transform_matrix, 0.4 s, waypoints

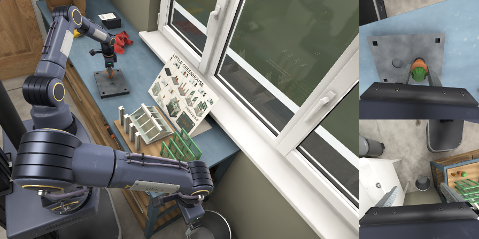R 361 -390 1107, 0 0 -100, 0 100 0, 110. L 395 614 834, 0 0 -100, 17 99 0, 41. Base. Camera 141 -576 1845, 38 53 -76, 90 -42 16
right matrix: -1.000 0.000 -0.002 0.361 0.000 1.000 -0.001 -0.390 0.002 -0.001 -1.000 1.107; gripper: 0.110
left matrix: -0.986 0.168 -0.002 0.395 0.168 0.986 -0.003 0.614 0.002 -0.003 -1.000 0.834; gripper: 0.041
base: 0.000 0.000 0.000

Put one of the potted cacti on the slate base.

right matrix: -1.000 0.000 -0.001 0.361 0.000 1.000 -0.001 -0.391 0.001 -0.001 -1.000 1.106
left matrix: -0.987 0.160 -0.003 0.394 0.160 0.987 0.005 0.616 0.004 0.004 -1.000 0.830; gripper: 0.031
